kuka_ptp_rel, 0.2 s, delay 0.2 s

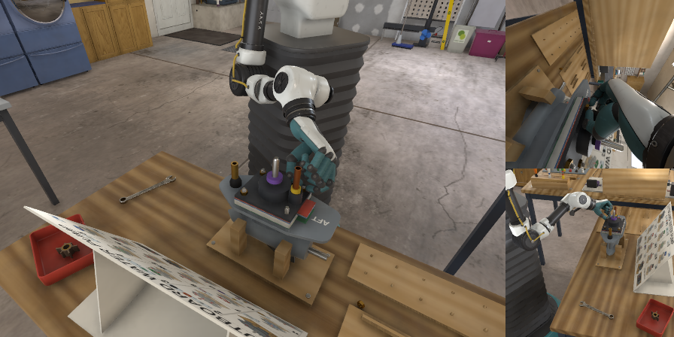R joints -3 11 112 -10 -56 -35, 467 -356 198, 32 -64 -69, 89 45 0, 1, tips 17 36 105, 18 59 107, 6 43 74, -10 40 66, -21 39 59. Torso joints 450. Base. Camera 781 -631 562, -70 38 -61, 47 88 1

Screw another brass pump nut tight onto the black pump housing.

PTP_REL {A1 7.32, A2 -3.71, A3 -10.94, A4 -15.21, A5 -10.20, A6 17.72}
GRIP(0.1)
SET_thumb({thumb_x 0.9, thumb_y 5.7, thumb_z -3.9})
SET_index({index_x 0.7, index_y -3.9, index_z -2.8})
SET_middle({middle_x 0.0, middle_y 0.1, middle_z -2.8})
SET_ring({ring_x 0.1, ring_y 0.1, ring_z -2.9})
SET_little({little_x 0.3, little_y 1.1, little_z -1.2})
